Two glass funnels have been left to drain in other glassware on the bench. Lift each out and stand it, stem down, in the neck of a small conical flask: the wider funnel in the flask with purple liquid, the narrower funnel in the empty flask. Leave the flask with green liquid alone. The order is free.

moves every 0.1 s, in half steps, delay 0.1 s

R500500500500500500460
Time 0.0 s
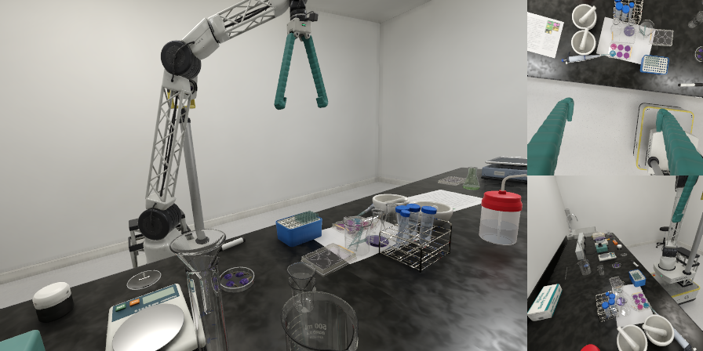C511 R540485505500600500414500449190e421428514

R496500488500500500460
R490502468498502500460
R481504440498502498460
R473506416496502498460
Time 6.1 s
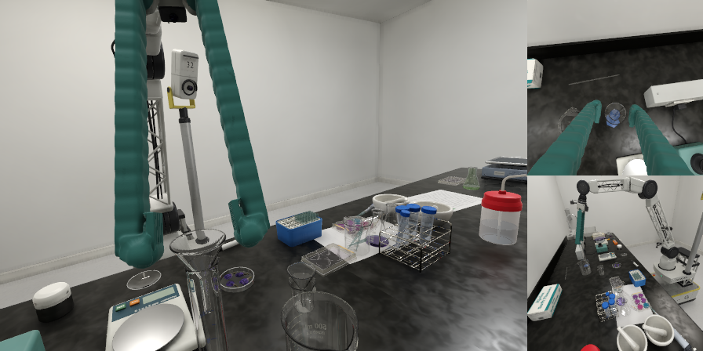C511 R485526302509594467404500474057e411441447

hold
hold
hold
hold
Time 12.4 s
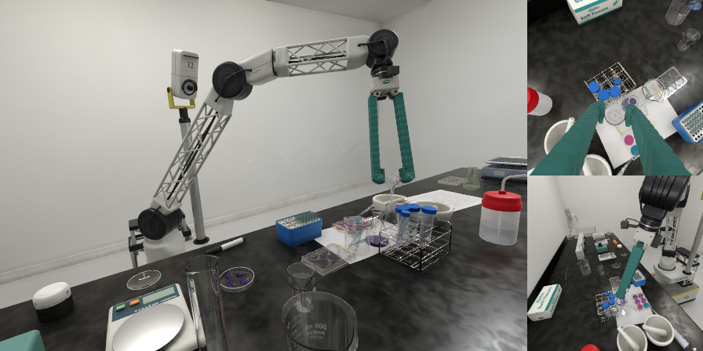C511 R595550431496595468402502518047e474456493

R500550500
R498544500
R498538500
R500528500
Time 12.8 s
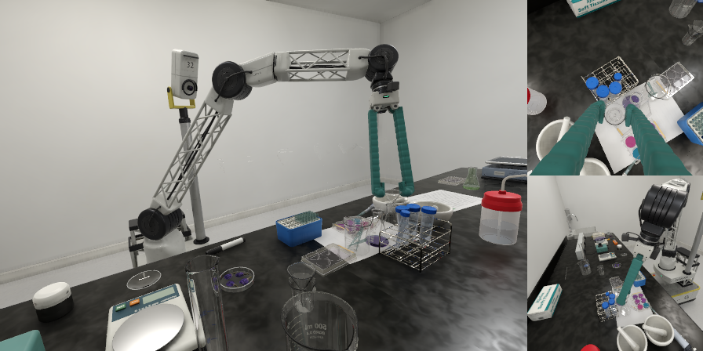C511 R595560431496595468402502518047e474456494

R500520500
hold
hold
hold
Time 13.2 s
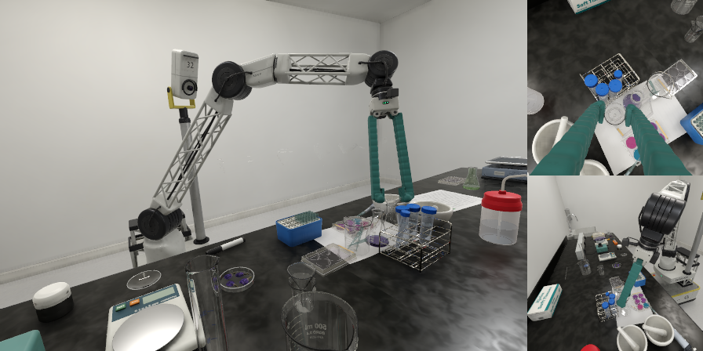C511 R595562431496595468402502518047e474456494

R500500500
R500500500500500500519
hold
hold
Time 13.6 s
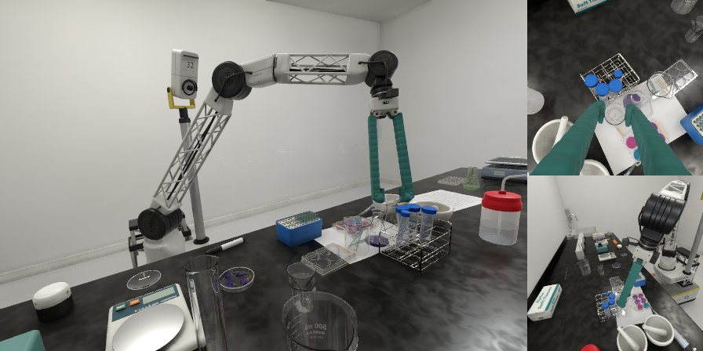C511 R595563431496595469402502518048e474456494

hold
hold
hold
R498496500
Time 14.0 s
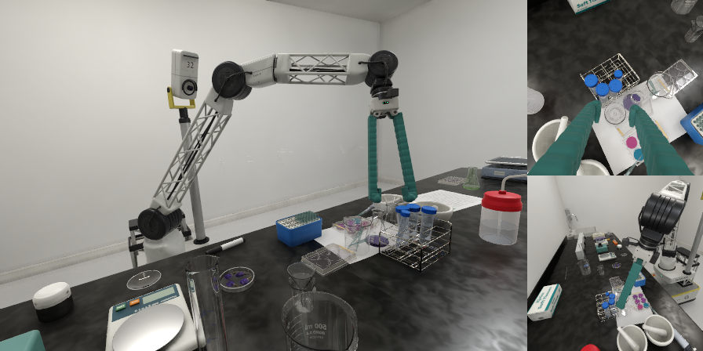C511 R595563431496595469402502518067e474456494

R498480500
R498460498
R492438492
R484430486
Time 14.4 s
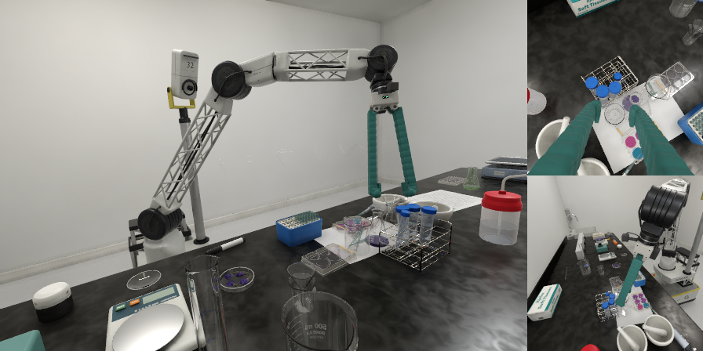C511 R594555430496595469402502518067e473456493

R478442482
R476466480
R484484486
hold
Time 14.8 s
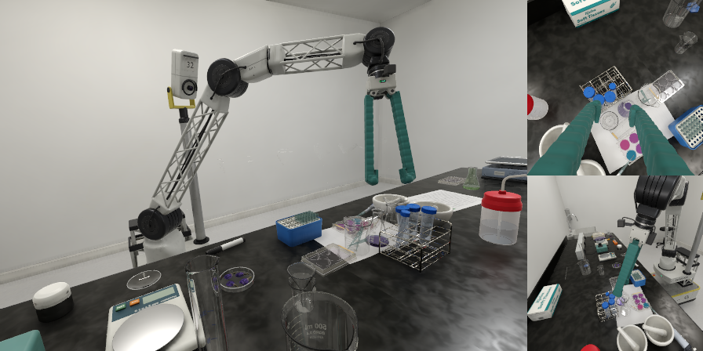C511 R590546426497595469402502518067e469453492

hold
hold
hold
R482500488500494500520
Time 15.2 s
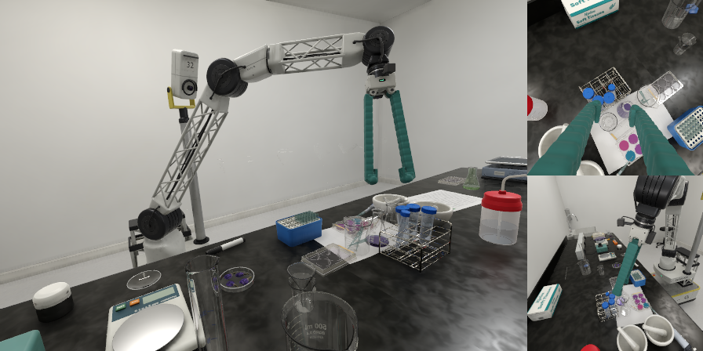C511 R590546426496595469402502518067e470454492

R462502472500488500500
R439500453500482500500
R423504441500478500500
R411502433500474500500
